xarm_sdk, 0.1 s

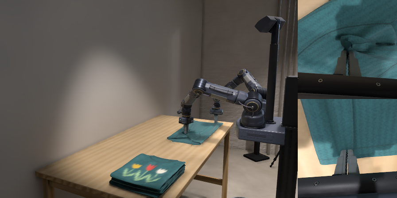R 439 -439 24, 0 0 -100, 100 -1 0, 2. L 553 57 36, 0 0 -100, -53 -85 0, 4. Base. Camera -111 1884 604, 47 -87 -16, -88 -48 0
right.set_servo_cartesian([439.0, -439.1, 23.7, 179.9, -0.2, 89.6])
right.set_gripper_position(17)
left.set_servo_cartesian([552.5, 56.7, 36.4, -180.0, 0.0, -32.0])
left.set_gripper_position(31)
base.move(0.0, 0.0, 0.0)

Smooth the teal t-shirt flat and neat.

right.set_servo_cartesian([441.4, -439.3, 20.0, 179.9, -0.2, 89.6])
right.set_gripper_position(94)
left.set_servo_cartesian([555.5, 56.3, 31.8, -180.0, 0.0, -32.0])
left.set_gripper_position(77)
base.move(0.0, -0.1, 0.0)
